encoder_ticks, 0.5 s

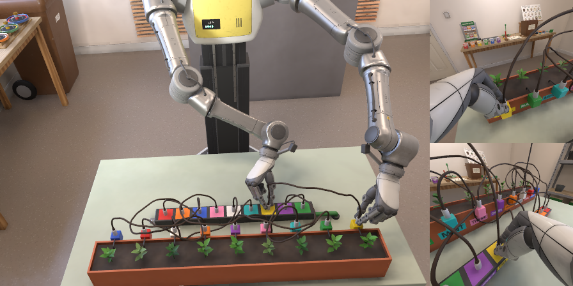R joints 61 -2 -93 56 20 -82 162, 699 111 55, 46 23 -86, 50 -87 3, 0, tips 17 39 135, 18 61 137, 7 48 68, -11 47 60. L joints 63 46 -78 44 124 -29 -4, 826 357 120, 2 -46 -89, -100 0 -2, 0, tips 16 -37 136, 17 -59 137, 7 -48 68, -11 -46 60. Torso joints 803. Base. Camera 1483 -14 995, -76 -3 -65, 1 100 -6
2744,2028,989,2690,2278,1111,3893,0,17,39,135,18,61,137,7,48,68,-11,47,60,2768,2567,1164,2550,3458,1718,2007,0,16,-37,136,17,-59,137,7,-48,68,-11,-46,60,803,0,0,2048

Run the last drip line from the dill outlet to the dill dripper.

2739,2015,983,2659,2283,1131,3889,0,22,77,117,25,24,117,7,48,68,-11,47,60,2761,2548,1183,2515,3458,1701,1985,0,21,-76,118,25,-21,117,7,-48,68,-11,-46,60,802,0,0,2048
